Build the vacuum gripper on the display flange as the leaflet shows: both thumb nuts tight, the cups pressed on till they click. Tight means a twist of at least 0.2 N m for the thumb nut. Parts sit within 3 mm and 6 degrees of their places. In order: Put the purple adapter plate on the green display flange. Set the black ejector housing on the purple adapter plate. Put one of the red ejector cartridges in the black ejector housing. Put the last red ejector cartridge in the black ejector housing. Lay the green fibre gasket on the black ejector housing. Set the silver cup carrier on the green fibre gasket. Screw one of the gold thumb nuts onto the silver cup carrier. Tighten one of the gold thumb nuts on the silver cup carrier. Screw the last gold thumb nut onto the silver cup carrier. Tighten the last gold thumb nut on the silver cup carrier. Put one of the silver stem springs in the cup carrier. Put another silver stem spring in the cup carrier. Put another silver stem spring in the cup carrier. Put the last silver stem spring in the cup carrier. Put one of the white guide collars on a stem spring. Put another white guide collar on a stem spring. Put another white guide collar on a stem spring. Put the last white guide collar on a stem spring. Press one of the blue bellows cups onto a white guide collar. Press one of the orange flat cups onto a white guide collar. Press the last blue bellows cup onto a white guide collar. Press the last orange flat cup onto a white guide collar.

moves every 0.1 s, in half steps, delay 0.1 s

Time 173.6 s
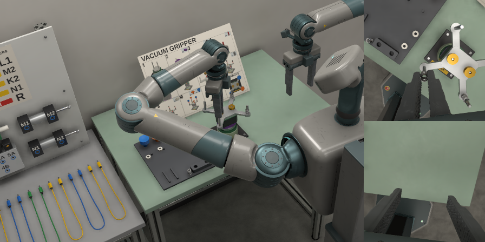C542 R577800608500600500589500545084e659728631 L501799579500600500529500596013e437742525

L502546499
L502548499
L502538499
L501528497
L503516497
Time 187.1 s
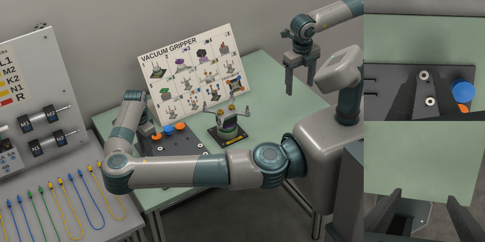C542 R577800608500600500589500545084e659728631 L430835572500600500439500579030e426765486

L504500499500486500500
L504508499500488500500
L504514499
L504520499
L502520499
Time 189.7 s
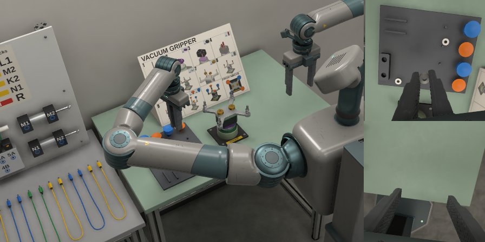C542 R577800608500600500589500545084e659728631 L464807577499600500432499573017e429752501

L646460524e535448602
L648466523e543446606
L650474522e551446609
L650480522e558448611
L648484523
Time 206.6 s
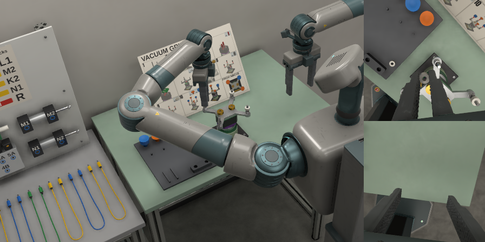C542 R577800608500600500589500545084e659728631 L489797596500600500517500599017e438745530

L502496499
hold
hold
L498500520
L492502539e513498525
L490510546
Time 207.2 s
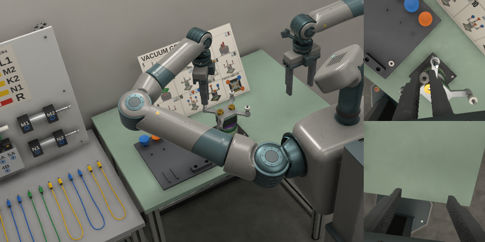C542 R577800608500600500589500545084e659728631 L489796598500600500517500599017e438745531

L492514539501500502500
L497516522
L501518508
L501518502
L502518499
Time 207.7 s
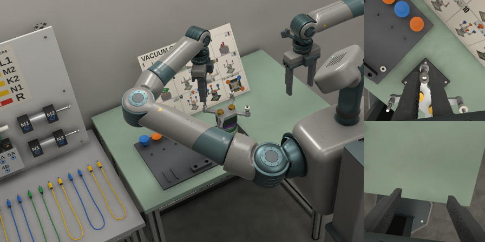C542 R577800608500600500589500545084e659728631 L488800604500600500517500599017e440745535

L502524499
L502528499
L501526497
L501522497
L501512497
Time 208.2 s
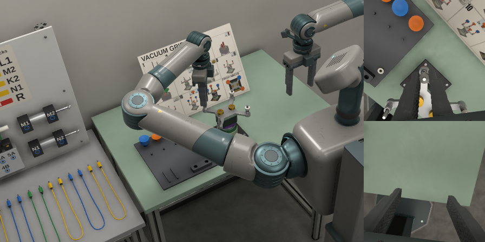C542 R577800608500600500589500545084e659728631 L488805604500600500517500599017e440748535

L502506499
hold
hold
hold
L501498497500500500510
hold
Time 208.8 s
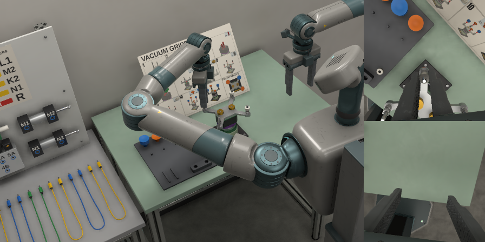C542 R577800608500600500589500545084e659728631 L488806604500600500517500599017e439749535

hold
hold
L501484497
L501460497
L500440483502494499500
L500434456502486499500e493468468
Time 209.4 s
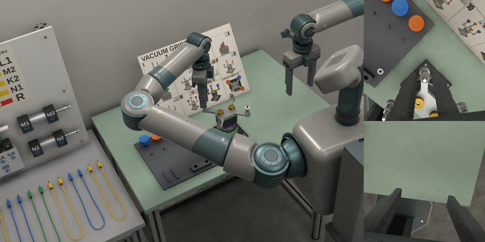C542 R577800608500600500589500545084e659728631 L488804604500600500517500599027e439748535

L497460425500474500500e481478445
L495504405500464500500e471498429
L493552399500460500500
L494586403500460500500
L495602411498462501500
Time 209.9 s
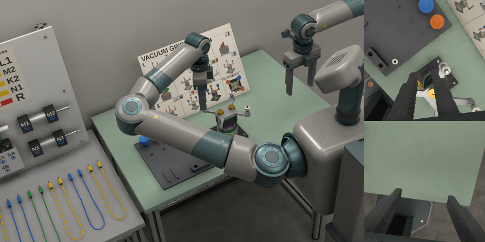C542 R577800608500600500589500545084e659728631 L487800591500600501500499600027e435745524

L497610418497464499500
L497612425497464499500
L497610431499464498500e479556444
L497600442500470500500e484546455
L499584460500480500500
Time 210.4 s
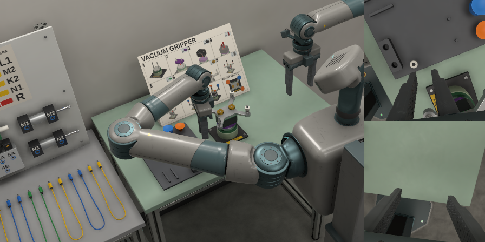C542 R577800608500600500589500545084e659728631 L485822575500600500474500597027e429757511

L501558478500490500500
L503532490
hold
hold
hold
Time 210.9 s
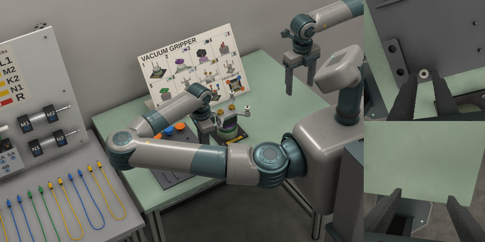C542 R577800608500600500589500545084e659728631 L485834570500600500465500594027e428762507

L502498499500494500500
L502498499500490500500
L502500499500486500500
L502500499500486500500
L502500499500486500500
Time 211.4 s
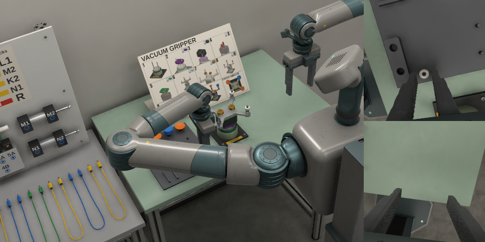C542 R577800608500600500589500545084e659728631 L485834570500600500461500592027e428762507

L502502499500486500500
L501512497
L503522497500492500500
L503528497
L504526499
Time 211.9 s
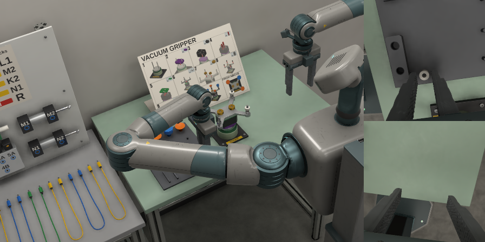C542 R577800608500600500589500545084e659728631 L485836570500600500453500589027e428763507

L502516499
hold
hold
hold
L501498497501500502473
hold
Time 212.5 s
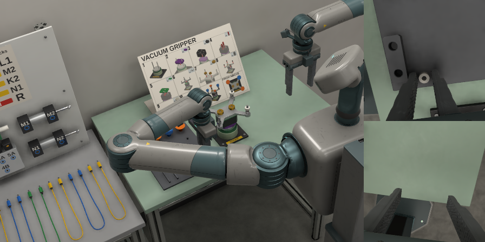C542 R577800608500600500589500545084e659728631 L485839570500600500453500588027e428765507

hold
hold
L506484498
L512460498
L522426497
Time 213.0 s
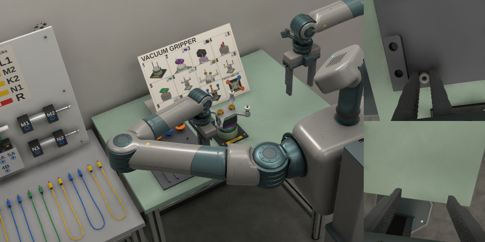C542 R577800608500600500589500545084e659728631 L485839569500600500453500588018e428765507

L536398494e509446520
L546378493e514432529
L552368491e517424532
L554366490e520424533
L554368490e522424533
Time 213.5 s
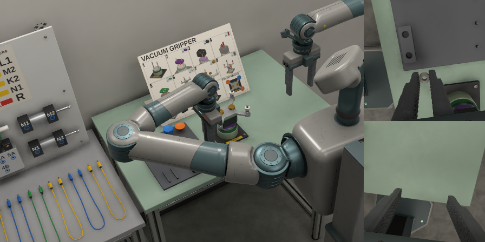C542 R577800608500600500589500545084e659728631 L491820569499600501453499588018e430755510

L547384490e522432528
L537406491e520444523
L527436493e514464516
L516464497e507478508
L508482497
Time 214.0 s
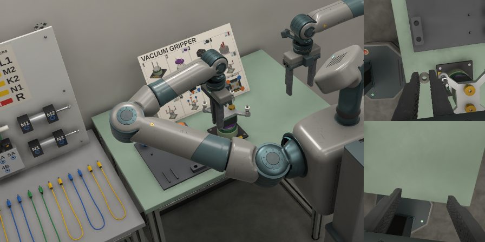C542 R577800608500600500589500545084e659728631 L500798567499600501453499588018e434741515

hold
L504496499
hold
hold
L502498499
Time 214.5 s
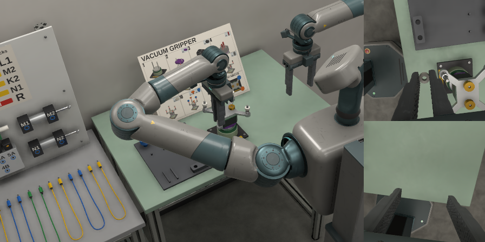C542 R577800608500600500589500545084e659728631 L501796567500600500453500588018e434740516

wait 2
L502500518
L500502538
L501502559
L501504565
L502508554
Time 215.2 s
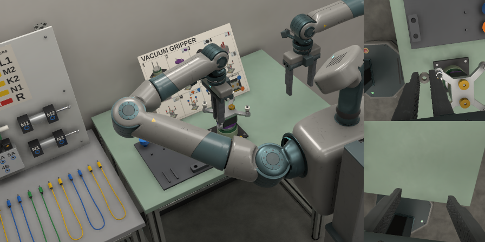C542 R577800608500600500589500545084e659728631 L500797572500600500453500588018e435740519

L500512538
L502516518502500499500
L502518506
L502518499
L501518497
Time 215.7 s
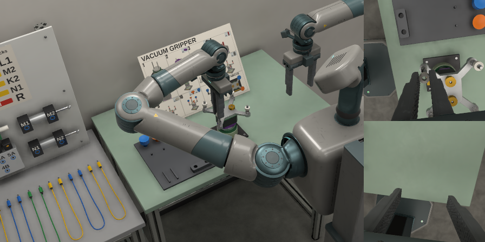C542 R577800608500600500589500545084e659728631 L500799580500600500453500588018e437742525

L501522497
L502528499
L502528499
L502522499
L502512499
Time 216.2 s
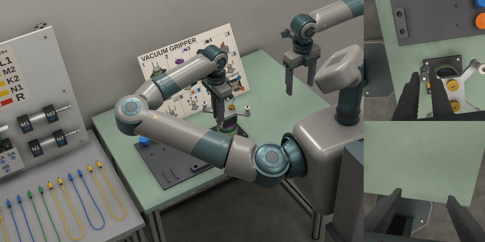C542 R577800608500600500589500545084e659728631 L500804579500600500453500588018e436745525

hold
hold
hold
L501498497500500500510
L501498497500500500509
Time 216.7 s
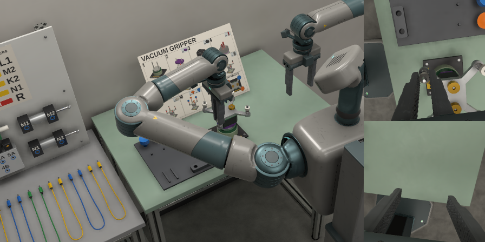C542 R577800608500600500589500545084e659728631 L500806580500600500453500588018e436745525

hold
hold
L502494499
L498474501
L488456502e503478490
L455462505
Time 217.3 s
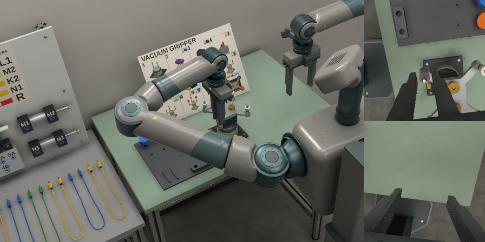C542 R577800608500600500589500545084e659728631 L500805579500600500453500588027e436745525

L419484509500500500523
L388512511
L372528515
L367536514
L367536514e479538446
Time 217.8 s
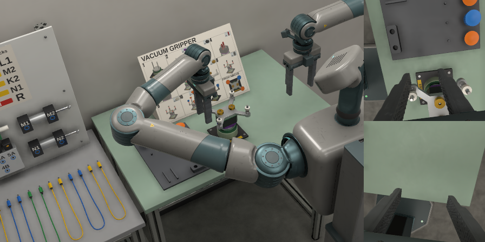C542 R577800608500600500589500545084e659728631 L485803582501600500453500588050e432748516

L368538516e484532455
L368536516e488526460
L368538516
L368538516
L368538516
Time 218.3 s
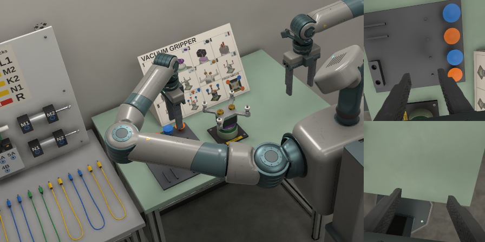C542 R577800608500600500589500545084e659728631 L458811585501600500453501588050e429755506

L370538515
L376542515
L391546514
L421550510e499518509
L456550507e499512504
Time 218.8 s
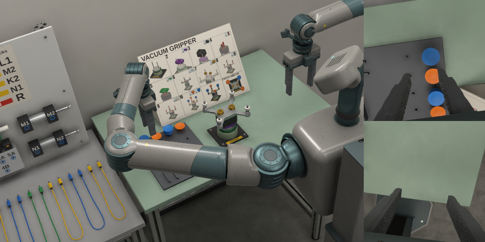C542 R577800608500600500589500545084e659728631 L432819588501600500453501588050e428760504

L482536502
hold
L502506499
hold
hold
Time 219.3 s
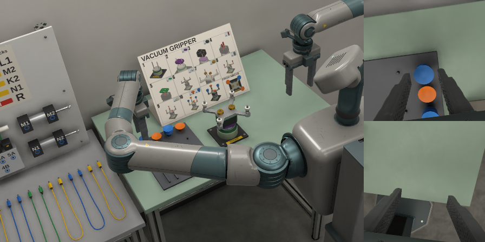C542 R577800608500600500589500545084e659728631 L426826589500600500453500588050e428762504

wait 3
L502496499
hold
hold
L506504498500502500500
L506514498
L506522498
L504526499
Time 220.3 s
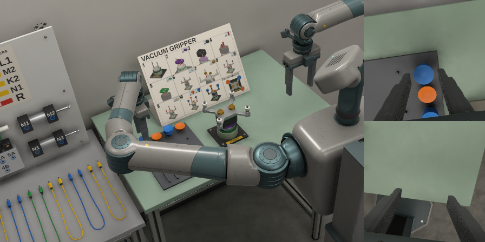C542 R577800608500600500589500545084e659728631 L427828589500600500454500589050e428762504

L504524499
L504520499
hold
hold
hold
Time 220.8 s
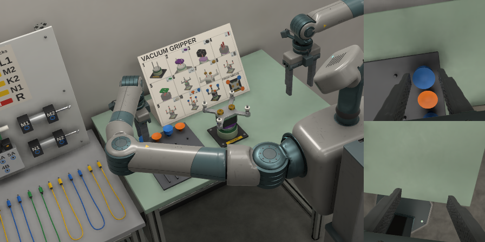C542 R577800608500600500589500545084e659728631 L427832589500600500454500589050e427764504

L502498499500500500460
L502498499500500500460
L502498499500500500460
L504498499501500502490
L504492499501500502490
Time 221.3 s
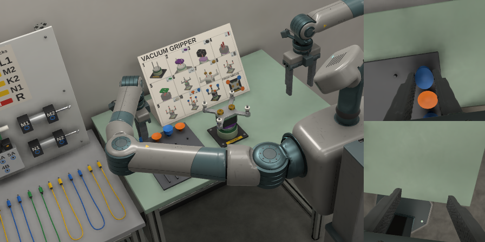C542 R577800608500600500589500545084e659728631 L427832589500600500454500589031e427764504

L504468499500500500490
L506438500500500500490
L525406506500500500490
L551388514500500500490
L583392526500500500490e512452542
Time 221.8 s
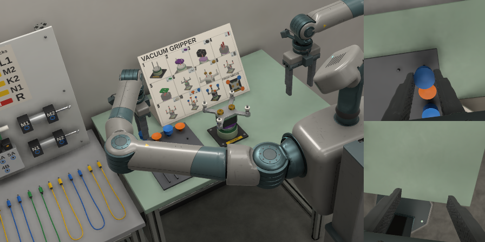C542 R577800608500600500589500545084e659728631 L428823590500600500454500589036e428762504

L609408534498500501490
L626426539498500501490
L633434541
L635436540e528458575
L635438540e532458580
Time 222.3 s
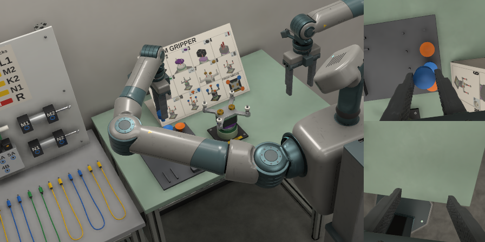C542 R577800608500600500589500545084e659728631 L450806597499600500454500589038e431753514

L636438540e539450582
L637438542
L637438542
L635438542
L633440541
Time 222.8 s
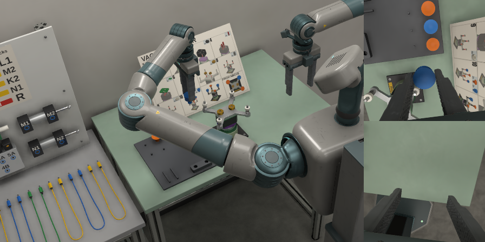C542 R577800608500600500589500545084e659728631 L477794606499600500454500589039e438744530

L626446539e562454582
L599474529
L565502518
L532516508
L513514502
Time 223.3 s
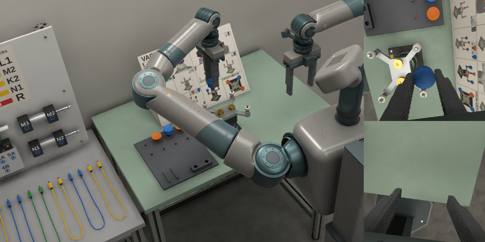C542 R578800608500600500589500545084e659728631 L498788612499600500454500589039e448736544

L504506499
hold
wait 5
L499500498
hold
hold
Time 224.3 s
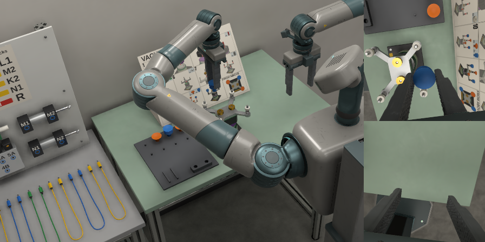C542 R577800608500600500589500545084e659728631 L498789612500600500454500589039e449737545

L525500504
L551500512
L579502521
L589504526
L577508522e543494551
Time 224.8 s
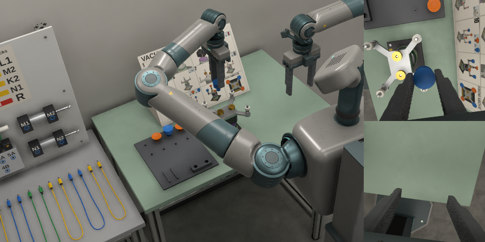C542 R577800608500600500589500545084e659728631 L504790614500600500454500589039e452737549

L556512515e529498534
L530516507
L513518502
L504518499
L502518499
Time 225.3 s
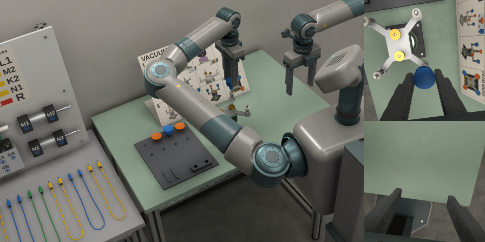C542 R577800608500600500589500545084e659728631 L515793618500600500454500589039e457736556

L502518499
L501518497
L501520496
L499520496
L499520496
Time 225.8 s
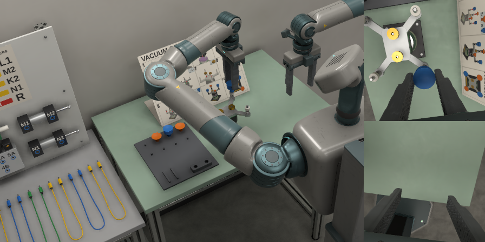C542 R577800608500600500589500545084e659728631 L515797618500600500454500589039e457738556

L499524498
L499524498
hold
hold
L499508498
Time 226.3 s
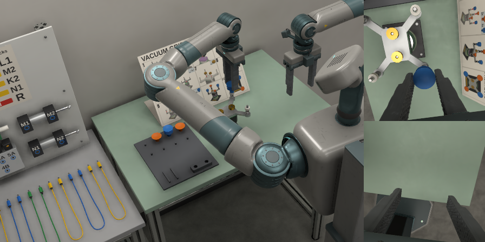C542 R578800608500600500589500545084e659728631 L515797618500600501454499589039e456739556

L499496496
L499492496
hold
hold
hold
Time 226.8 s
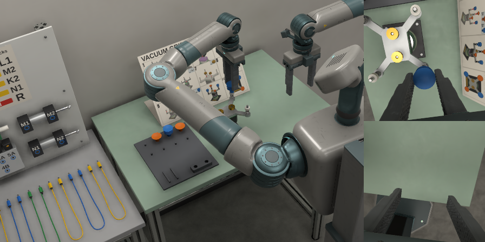C542 R577800608500600500589500545084e659728631 L515797618500600500454500589039e456739556

hold
L499492498500500500510
hold
hold
L501498497
L501496497
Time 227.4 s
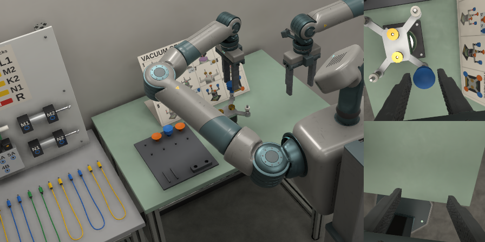C542 R577800608500600500589500545084e659728631 L515796618500600500454500589049e456738556

L497474497
L487454494e501476489
L454454482
L416474472
L385498461
L370514460e435530421
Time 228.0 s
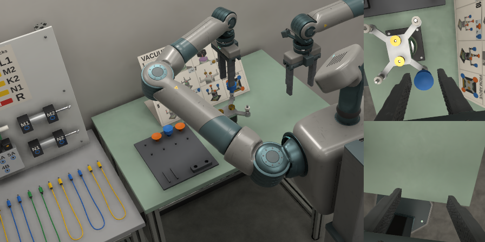C542 R578800608500600500589500545084e659728631 L509790616500600500454500589049e454736552

L367524459e437536420
L369530458e440538419
L373536457e445540422
L374544459e450544424
L376554460e456546428
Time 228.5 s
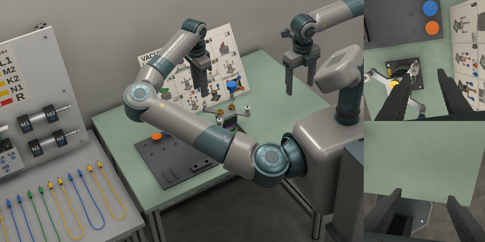C542 R577800608500600500589500545084e659728631 L483795608500600500454500589049e441743535

L379560461e461546431
L383566462e466544431
L386570463
L388572465
L391574466
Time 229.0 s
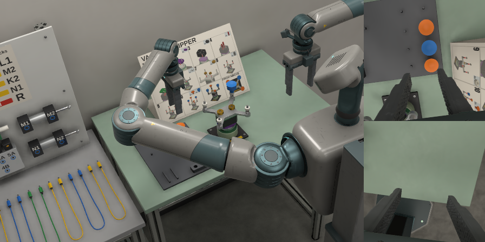C542 R577800608500600500589500545084e659728631 L458808601501600500454500589049e433752520

L400582469
L419588473
L445582481
L473570488e495528493
L492544494e499512496
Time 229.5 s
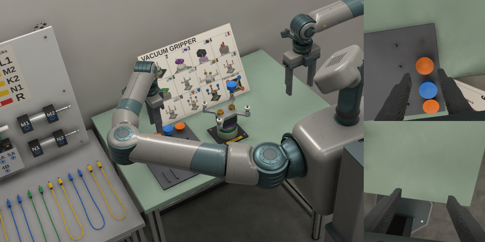C542 R577800608500600500589500545084e659728631 L439824595501600500454500589049e429761510

hold
hold
L502498499
hold
hold
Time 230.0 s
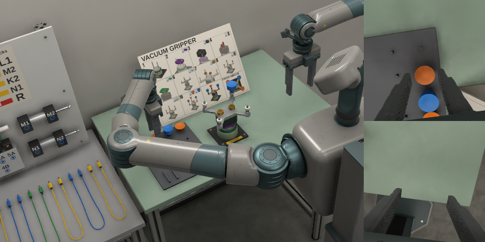C542 R577800608500600500589500545084e659728631 L438830594500600500454500589049e429762509

hold
hold
L504496501
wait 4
L504504501
L506514500
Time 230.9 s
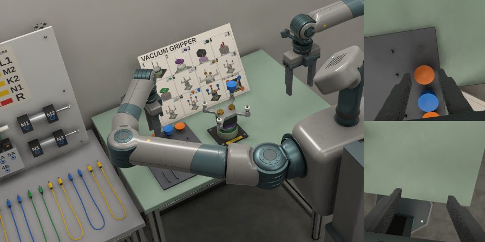C542 R577800608500600500589500545084e659728631 L438830595500600500454500589049e429762510

L506524500
L504528501
L504524499
L504520499
hold
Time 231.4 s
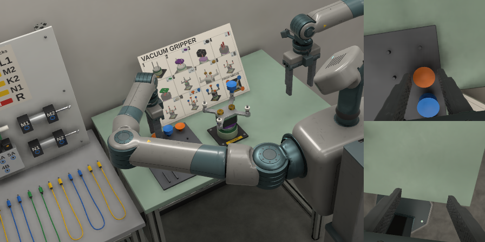C542 R577800608500600500589500545084e659728631 L438835595500600500454500589049e429764510

hold
hold
L502498499500500500460
L502498499500500500460
L502498499500500500460
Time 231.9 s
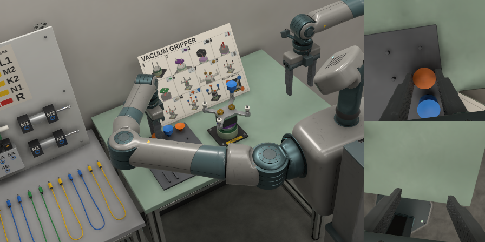C542 R577800608500600500589500545084e659728631 L438836595500600500454500589038e428765510

hold
L502492499
L504468499
L508438499
L522404497
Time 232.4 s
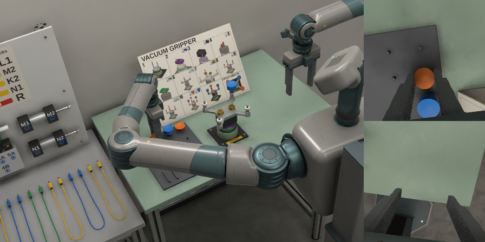C542 R577800608500600500589500545084e659728631 L438834595500600500454500589034e428765510

L543382496
L575386491e508452516
L604400487e510454522
L626420484e512456528
L638436482e514462535
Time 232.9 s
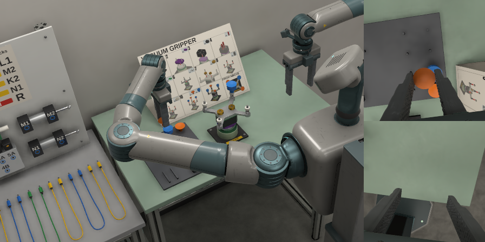C542 R577800608500600500589500545084e659728631 L450814594500600501454499589038e429757511

L642444483e516464541
L646448481e521460550
L646450481
L648450481
L648450481
